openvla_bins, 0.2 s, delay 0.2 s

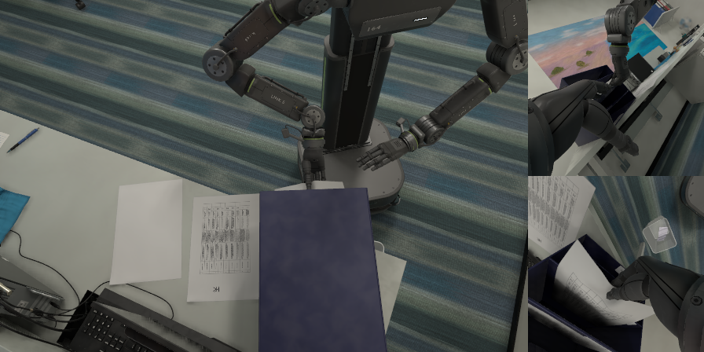R 127 35 1141, -3 90 -44, 8 45 89, 0, tips 13 34 106, 18 44 106, 3 40 106, -10 38 102, -23 40 91. L 325 -38 1249, -57 64 52, 68 0 74, 81, tips 13 11 103, 19 -107 95, 3 -111 99, -12 -107 94, -28 -96 80. Camera 1181, -9 -44 -89

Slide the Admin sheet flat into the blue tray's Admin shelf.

129 130 127 128 128 128 0 128 128 128 128 128 128 128 128 128 128 128 128 128 128 128 128 128 128 128 128 128 255 128 128 128 128 128 128 128 128 128 128 128 128 128 128 128
